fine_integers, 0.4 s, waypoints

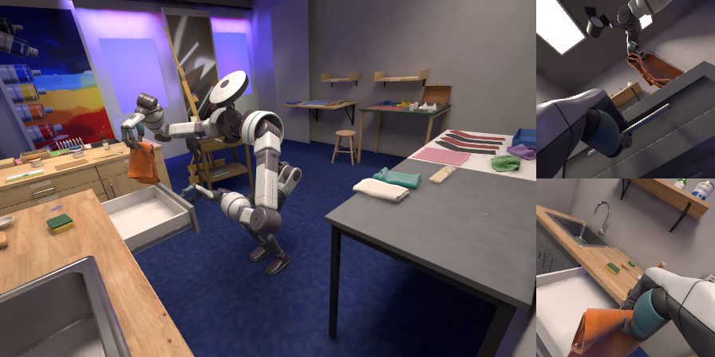R 667 -179 1101, 17 7 -98, 92 35 19, 3, tips 15 39 153, 31 60 154, 7 65 155. L 564 -1 794, 98 1 -21, -21 0 -98, 0, tips 21 -50 152, 28 -65 155, 5 -64 152. Base. Camera 934 1226 1407, -57 -71 -41, -75 65 -8
66698,-17871,110079,17204,24920,2387,325,1475,3892,15342,3071,6015,15412,688,6500,15499,56375,-69,79382,-13730,13517,-10915,0,2143,-5028,15202,2847,-6523,15484,539,-6404,15214,0,0,0

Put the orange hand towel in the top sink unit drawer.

66623,-17813,110158,17212,24905,2373,15,2479,7295,14171,2837,4147,14522,709,5321,14954,53460,68,79475,-13722,13504,-10903,40,2573,-8190,13711,2887,-4023,14303,601,-5852,14872,-4,1,1
